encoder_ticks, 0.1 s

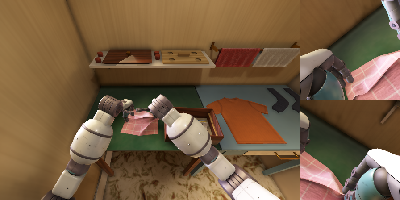R joints 45 21 -41 119 3 -97 50, 634 -38 87, 2 0 -100, 99 -11 2, 0, tips 20 49 153, 31 62 154, 6 61 155. L joints 34 20 -19 117 14 -84 17, 654 140 58, 1 0 -100, -99 17 -1, 53, tips 19 -20 152, 31 -94 155, 6 -94 155. Torso joints 494. Base. Head 0 46. Camera 187 0 683, 70 0 -72, 0 -100 0
2559,2283,1581,3398,2079,942,2617,0,20,49,153,31,62,154,6,61,155,2432,2273,1832,3374,2209,1087,2243,53,19,-20,152,31,-94,155,6,-94,155,494,0,0,2048,2047,2568

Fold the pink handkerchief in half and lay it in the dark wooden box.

2565,2285,1586,3395,2090,945,2607,0,24,77,142,29,46,147,7,51,150,2428,2268,1828,3371,2198,1092,2249,56,20,-20,152,30,-96,155,5,-96,154,494,0,0,2048,2047,2568
